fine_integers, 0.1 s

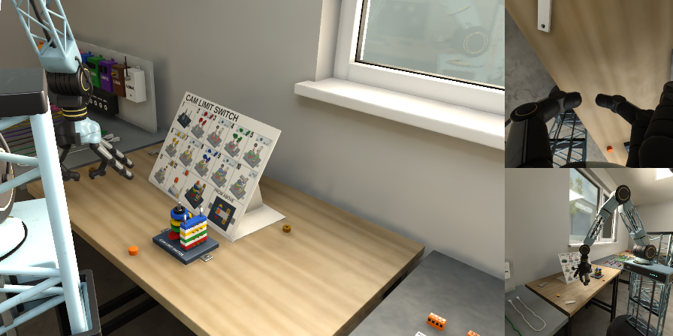R 561 -183 77, -1 -1 -100, -6 -100 1, 22, tips 0 -24 158, 30 125 157, 0 21 160, -30 117 163. Camera -610 -166 636, 83 -37 -43, -39 -92 3
56060,-18305,7662,31339,-1001,-87,2169,0,-2394,15781,3034,12486,15681,0,2104,16020,-3034,11714,16348

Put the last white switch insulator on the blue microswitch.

61417,-14486,6262,31284,-2503,-29,2168,0,-2359,15735,3034,12526,15618,0,2062,15971,-3034,12099,15980
